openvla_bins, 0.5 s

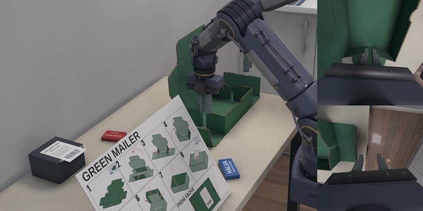R 338 -148 1963, 2 91 42, 35 -40 85, 40. L 152 12 1698, 5 89 45, 86 19 -47, 11. Base. Camera 832, -6 -90 -44

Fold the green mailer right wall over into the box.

119 183 138 132 159 135 93 128 128 128 128 128 128 31 128 128 128
